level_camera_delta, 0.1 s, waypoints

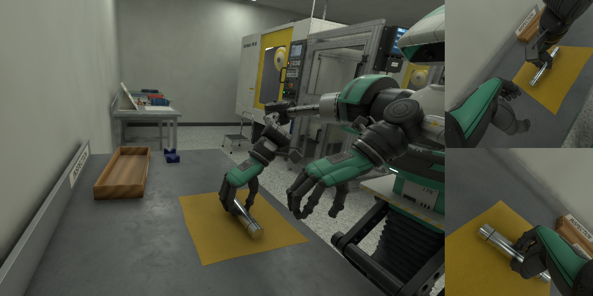R 71 331 522, 1 100 -2, -90 0 -43, 27, tips 15 25 124, 21 67 126, 4 66 125, -12 65 122, -28 63 110. L 204 238 392, -3 100 1, 100 3 -7, 58, tips 15 -10 124, 21 -83 125, 4 -84 125, -12 -84 122, -27 -82 111. Base. Camera 1233, 2 30 95, 100 -8 0

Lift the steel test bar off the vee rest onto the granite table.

R500500500499501500486t500504499i500498500m500499499r500500500l500501500 L501499500500500500501t500500500i500500500m500499500r500500500l500496499 B500499500
